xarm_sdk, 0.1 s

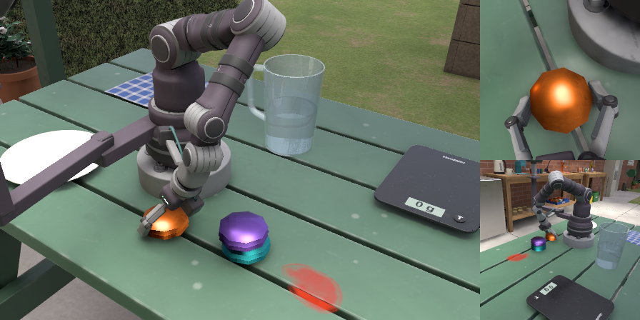R 68 -130 16, -52 8 -85, 16 99 0, 69. Camera 519 -568 520, -48 69 -54, 82 57 0
arm.set_servo_cartesian([67.7, -130.3, 15.7, -179.8, -31.9, 170.4])
arm.set_gripper_position(642)

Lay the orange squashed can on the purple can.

arm.set_servo_cartesian([67.7, -130.3, 20.7, -179.8, -31.9, 171.4])
arm.set_gripper_position(553)
